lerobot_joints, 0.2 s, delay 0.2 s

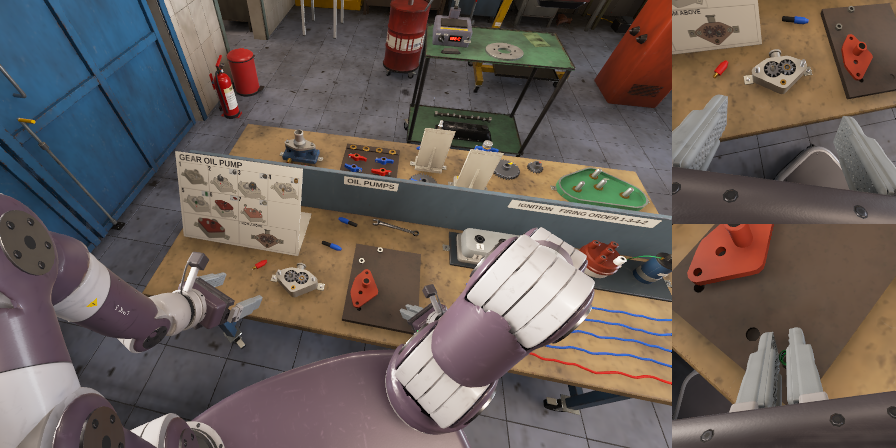R joints 67 30 84 80 111 44 -21, 270 -317 63, 62 18 -76, 30 -96 2, 12. L joints 6 3 39 133 122 41 5, 358 93 284, 45 -51 -73, -75 -66 -1, 94. Torso joints 859. Base. Camera 12 -24 907, 58 -18 -79, -30 -95 0
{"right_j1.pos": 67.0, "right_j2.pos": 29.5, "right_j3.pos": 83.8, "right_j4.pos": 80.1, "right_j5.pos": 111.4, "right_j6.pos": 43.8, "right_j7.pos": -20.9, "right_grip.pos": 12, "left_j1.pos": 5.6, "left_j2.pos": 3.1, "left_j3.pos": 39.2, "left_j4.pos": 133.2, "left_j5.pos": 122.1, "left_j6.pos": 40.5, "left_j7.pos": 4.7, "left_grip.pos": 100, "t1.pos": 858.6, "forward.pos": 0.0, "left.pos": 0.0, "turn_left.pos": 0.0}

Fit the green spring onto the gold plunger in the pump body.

{"right_j1.pos": 47.4, "right_j2.pos": 17.2, "right_j3.pos": 83.7, "right_j4.pos": 90.6, "right_j5.pos": 117.8, "right_j6.pos": 44.7, "right_j7.pos": -16.7, "right_grip.pos": 7, "left_j1.pos": 5.6, "left_j2.pos": 3.1, "left_j3.pos": 39.2, "left_j4.pos": 133.2, "left_j5.pos": 122.1, "left_j6.pos": 40.5, "left_j7.pos": 4.7, "left_grip.pos": 100, "t1.pos": 858.6, "forward.pos": 0.0, "left.pos": 0.2, "turn_left.pos": 0.0}
